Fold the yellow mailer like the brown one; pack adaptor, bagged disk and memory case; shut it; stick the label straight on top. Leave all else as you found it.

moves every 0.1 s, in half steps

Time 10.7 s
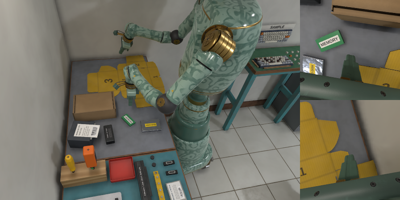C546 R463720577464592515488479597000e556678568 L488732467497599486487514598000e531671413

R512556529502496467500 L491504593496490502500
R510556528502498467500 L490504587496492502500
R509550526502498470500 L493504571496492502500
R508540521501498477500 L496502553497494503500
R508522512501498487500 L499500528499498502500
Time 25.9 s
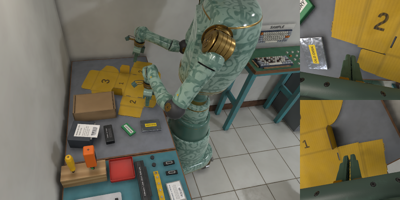C546 R491724562483599501515502599005e571685551 L513735468497598483514517598001e541676410

R609512518513500482495e573514484 L501504498
R611516512514500483500e579512495 L501526498
R609518512516500482500e579508497 L502550501
R597532510514500483500e572502502 L502550501
R584548507513500485500e565500511 L502536501500500500500
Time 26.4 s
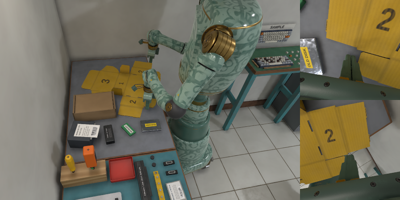C546 R519729566497599514514487598000e592688549 L513743468497598483514518597001e542677412

R554562505509500489500e544498525 L500518500
R524568503504500493500e521500531 L500506500
R504556501e505500528
R500538500
R501520498
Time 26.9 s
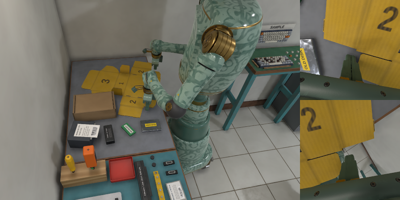C546 R526744567503598518513482597000e597688556 L513744468497598483514518598000e542677412

R500506500
hold
hold
R498498490 L502506507
R497496482 L502504515
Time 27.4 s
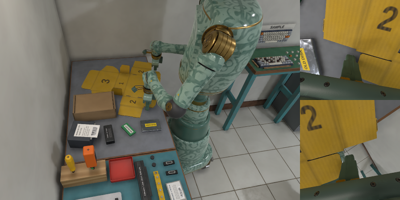C546 R526744565503598518513482597000e597688556 L513744468497598482514518597000e542677412

R496496480 L503504521
R496496483 L505502525
R498496490 L503500521
R500492497497500500500 L502494513506500500500
R500488497493500502500 L502488510508500499500
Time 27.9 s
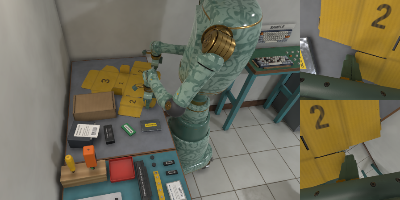C546 R525743563503598517514483598000e597688553 L513744472497599483514517598000e542678415

R501482493490500502500 L501480508510500498500
R499476489487500502500 L502474510513500498500
R498472485487500502500 L502470515515500498500
R497472482485500502500 L504470520515500498500
R496478483485500502500 L504476517515500498500
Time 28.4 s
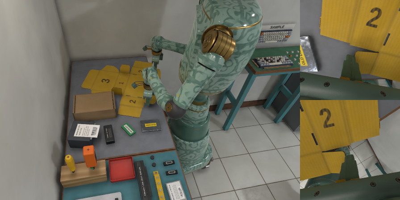C546 R525736561501600507514493599000e597688550 L514737473499600493514507599000e542677411

R500502500485500502500 L500500500514498499500
R503528518487500502500 L499526483513498498500
R503540524 L498538477508500499500
R501536517 L498534485
R500522500 L501520498
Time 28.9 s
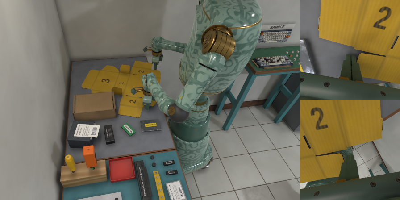C546 R526743565500600501514499599000e598688554 L513744470500600500514500599001e545676406

R498506487 L502506513
R499496486 L502496513
R499490492 L502490507
R498482490 L502482510
R498476487 L502474513
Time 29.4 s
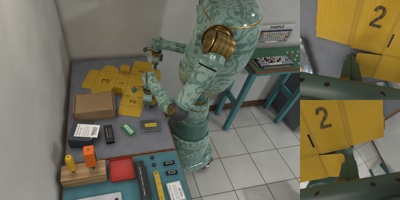C546 R525741562500600502514498599000e598688552 L514742472500600499514501599000e544677407

R497472482 L503472518
R497474479e498500485 L503474521
R497476476e496500486 L505474525
R495478472497498500500e497500492 L503474530
R495480464492498501500e497500500 L504478538507498498500
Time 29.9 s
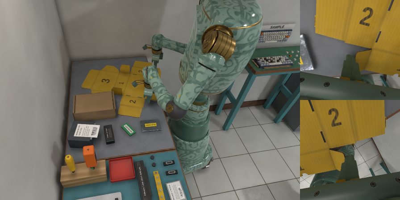C546 R525734557500600501514499599000e597688549 L514735477500600499514501599000e542677410

R494484455486500501500e497500503 L506484548513498498500
R492494448485500502500e498500496 L508492555515500498500
R492498445485500502500e498500496 L508498558515500498500
R493510444487500502500 L509510556514500499500
R492524448490500502500 L509524550511500499500
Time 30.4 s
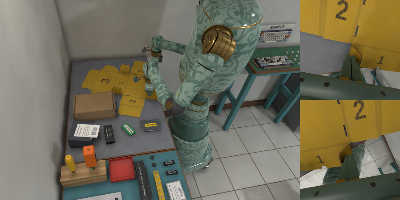C546 R523734543498599489514511598000e596688548 L516735491502599512514488598000e542679417

R494532458 L507532541
R496534468 L505534531
R499530480 L503530521
R499522492 L502522510
R500512497 L502512504
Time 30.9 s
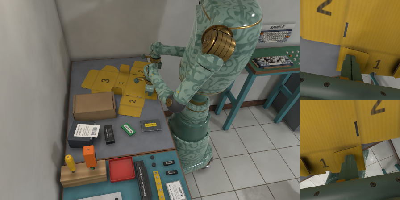C546 R522741537498599488514513598000e596688549 L517742497502599513514486598001e544681423

R500502500 L500500500
R502480507 L499480492
R503462518 L497462482
R505454536503500500500 L495454464496500502500
R508456555507500498500e499500504 L492454445492500501500
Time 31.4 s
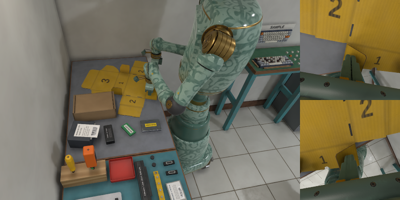C546 R523734543498599489514511598000e596688547 L516735492501599512514488598001e543680419

R510464567513500498500 L490464433487500502500
R508476573517500496500 L487476427485500502500
R493488578517500496500 L471488427483500501500
R474496581515500498500 L453496429486500501500
R462500589514500499500 L438500425486500501500
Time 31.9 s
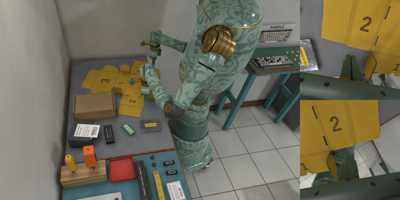C546 R520730563500600502514498599000e593688553 L508730473500600499514501599001e540675409

R459502592514500499500 L434502421485500502500
R455506594514500499500e453494566 L432506422485500502500
R454512592515498498500e452488570 L430510425485500502500
R453524584515498498500 L432522432486500501500
R457534574514500499500 L439534442487500502500
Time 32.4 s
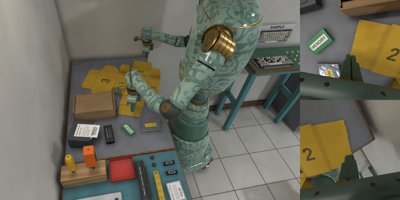C546 R508734587503599515513485598000e580686569 L490734453499599486514514598001e535669404

R469546550 L456544459492500503500
R483550528504500501500 L476550476496500502500
R495544509 L491544492
R499532502 L500532497499500502500
R500516500 L503516500
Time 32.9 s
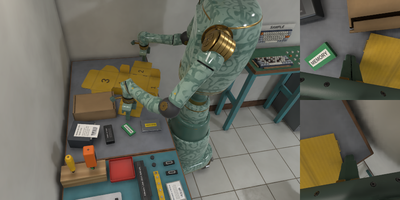C546 R505744592503598518514482597000e576683575 L486744449498598483514518598000e534670407

R501506498
hold
hold
R499504492 L501504508
R499504483 L501504517
R497504476 L500504524
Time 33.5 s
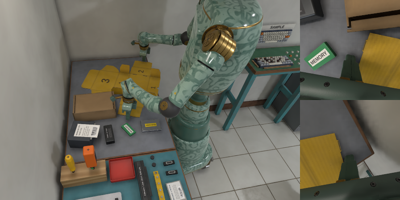C546 R505744592502598518514481597000e576683575 L486744450497598482514518597000e534671408

R497502476 L499502526
R497498482497500500500 L500498521503500500500
R499492492494500500500 L501492514506500500500
R498480493493500502500 L502480510508500499500
R499472489492500501500 L504470511510500498500
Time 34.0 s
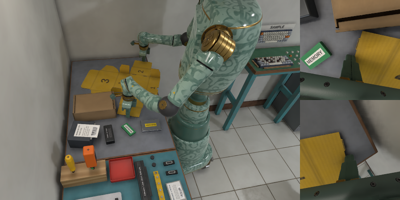C546 R504742589502599517514483598000e576684573 L485743453498599484514516598000e533671409

R499464483489500501500 L504462517511500499500
R497460476485500502500 L505458525515500498500
R495460469485500502500 L506458532515500498500
R496466468485500502500 L506464532515500498500
R498496485487498502500 L502494515514500499500
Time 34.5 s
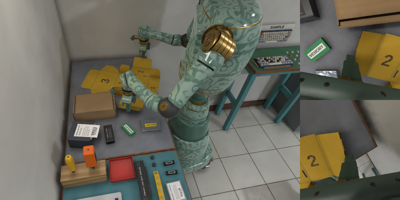C546 R504732585501600507515493599000e575685569 L486733456499600493514507599000e533669405

R501528508490498502500 L499524492511500499500
R503542521492500501500 L497540479508500499500
R504544522492500501500 L498542477507500498500
R504540520 L499540480
R504534514 L500534484
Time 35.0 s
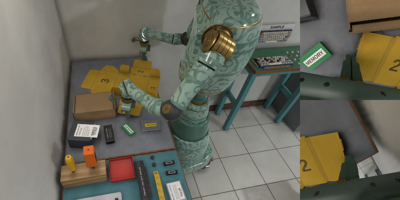C546 R504741590500600501514499599000e576684575 L485742452500600500514500599001e536670403

R501518498 L502518501
R499504486 L504502514
R499494486 L501492514
R499488492 L501488508
R499480489 L502480510
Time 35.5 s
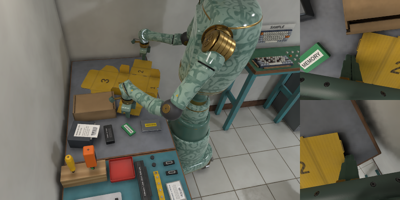C546 R504742589500600501514499599000e576684574 L485743453500600499514501599000e536670404

R499472486 L504472514
R497470482 L504468520
R496470478 L504470522
R495472475 L505472528
R495474469 L504472532503500500500
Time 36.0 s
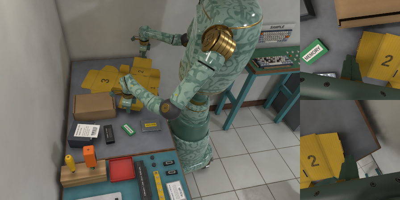C546 R504735586500600501514499599000e575684571 L486736456500600499514501599000e534669404

R495480464494500500500e496504483 L506478539507500498500
R494486458490500502500 L507486543510500498500
R492492448486500501500 L508492552514500499500
R491496444486500501500 L507494556514500499500
R492502448487500502500 L508502552514500499500
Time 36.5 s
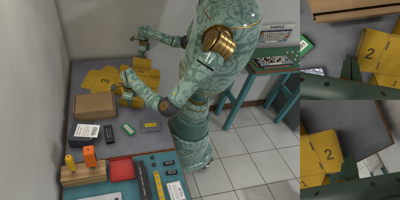C546 R502731576499600495515505599000e574685565 L487731466501600506514494599000e533670408

R496514459490498502500 L507514541510498498500
R499536483 L503536518
R500548503500500500500 L501548496499500502500
R502526507 L499526492
R500496500 L501496498
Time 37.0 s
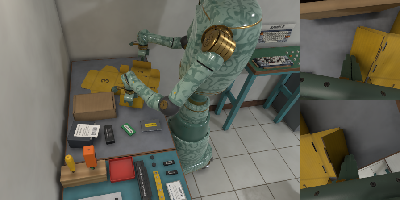C546 R501738570498600490514510599000e575686565 L488738472502599510514490598000e534673412

R500488497
R500492497500500500500 L500492503
hold
L499498502
R500496497 L500496503
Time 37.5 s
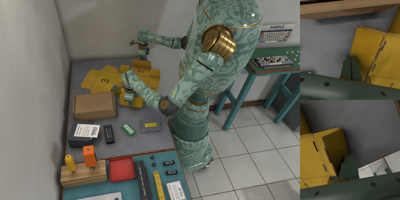C546 R502736570499600491514509599000e575686564 L488737472501599510514490598000e534673411

R498480487 L501478511
R496462478 L502460523
R493452465 L504454535
R493454457 L507456543
R491460444 L509460556
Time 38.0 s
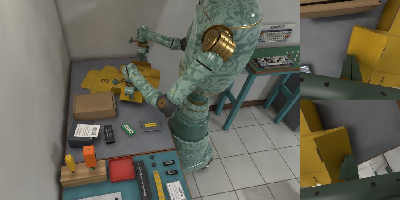C546 R501728563499600491514509599000e573686558 L489729478501599510514490598000e531672414

R490468435 L510466567
R488482431 L510480570
R490492430 L509492569
R492502440 L508504558500500500500
R494504455499500502500 L506506545500500503495
